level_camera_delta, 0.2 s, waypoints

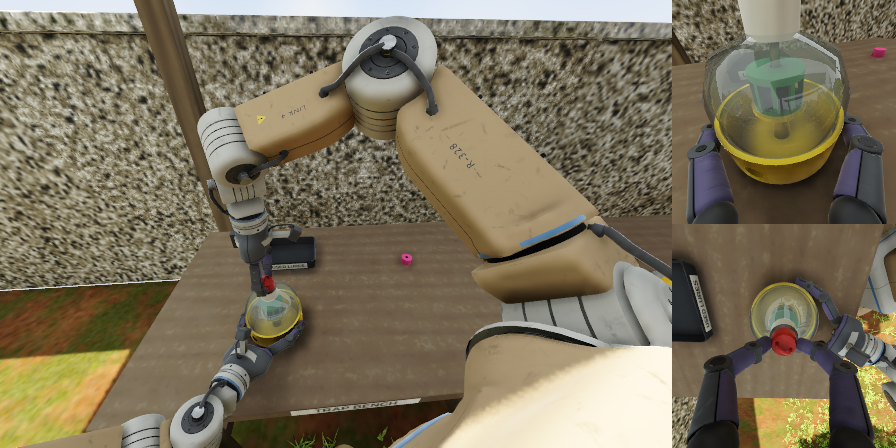R -150 379 324, 0 100 0, 7 0 -100, 26, tips 0 -22 145, 0 21 146. L -148 506 313, 22 29 93, 97 0 -24, 126, tips 0 67 147, 0 -76 145. Base. Head -41 35. Camera 543, 0 58 82, 100 0 0

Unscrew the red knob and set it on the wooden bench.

R500499499500441500485t500516494i500478491 L500500500500500500485t500482503i500523507
